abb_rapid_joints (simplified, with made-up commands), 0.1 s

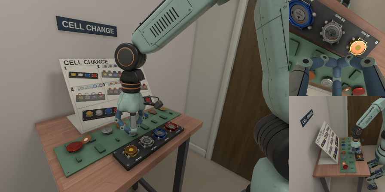R joints -23 1 119 -6 50 -63, 338 145 914, 1 0 -100, 1 100 0, 0, tips 0 -8 134, 7 4 134, -7 4 134. Torso joints 155. Base. Camera 27 396 1179, 67 -67 -31, -70 -71 3
MoveAbsJ [-23.3,1.1,118.7,-5.7,49.6,-62.9], v10, fine, tool0;
g_MoveTo 0.0;
Set_thumb [0.0,-7.8,133.8];
Set_index [6.5,4.1,134.2];
Set_middle [-7.2,4.2,134.1];
Set_torso [154.7];
Set_base [0.0,0.0,0.0];

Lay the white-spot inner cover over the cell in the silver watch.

MoveAbsJ [-24.5,2.7,116.6,-7.1,50.4,-61.8], v100, fine, tool0;
g_MoveTo 35.7;
Set_thumb [0.0,-26.7,134.0];
Set_index [23.5,13.3,132.3];
Set_middle [-23.6,13.4,132.3];
Set_base [-0.2,-0.1,0.0];
